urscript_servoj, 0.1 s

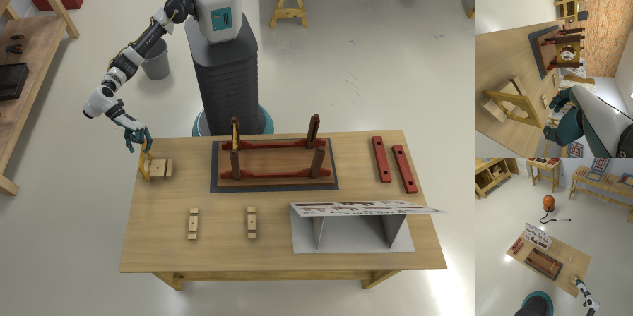R joints 35 58 73 -88 70 73, 575 -450 169, 68 -18 -71, 25 97 0, 36, tips 15 21 124, 24 73 125, 7 72 126, -10 40 66, -21 39 59. Torso joints 258. Base. Camera 1313 -198 1156, -51 8 -85, 25 97 -6
servoj([0.6144, 1.0134, 1.2676, -1.5340, 1.2259, 1.2697])
rq_move(159)
set_thumb([0.015, 0.021, 0.124])
set_index([0.024, 0.073, 0.125])
set_middle([0.007, 0.072, 0.126])
set_ring([-0.010, 0.040, 0.066])
set_little([-0.021, 0.039, 0.059])
set_torso([0.258])
set_base([0.000, 0.000, 0.0000])

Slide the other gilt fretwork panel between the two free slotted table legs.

servoj([0.6077, 1.0050, 1.2406, -1.5322, 1.2188, 1.2382])
set_index([0.023, 0.073, 0.125])
set_ring([-0.010, 0.040, 0.065])
set_base([0.000, 0.000, -0.0003])
